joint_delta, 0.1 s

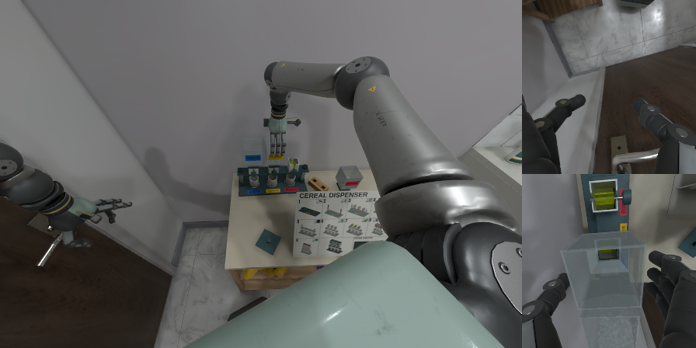R joints 105 29 -127 54 -72 28 -45, 678 -362 301, 1 1 -100, -94 34 -1, 99, tips 0 -59 145, 23 57 147, 0 57 147, -23 57 147. L joints 107 48 -118 94 -74 10 92, 555 332 277, 0 0 -100, -74 68 0, 60, tips 0 40 145, 23 -103 129, 0 -38 147, -23 -102 129. Torso joints 835. Base. Head -25 48. Camera 129 -33 810, 60 -28 -75, -42 -91 0

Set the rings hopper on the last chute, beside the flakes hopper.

R522513494507484507480501t500500500i500500500m500500500r500500500 L500500500501500500501501t500500500i500501501m500500500r500500500 B500500500 E501500
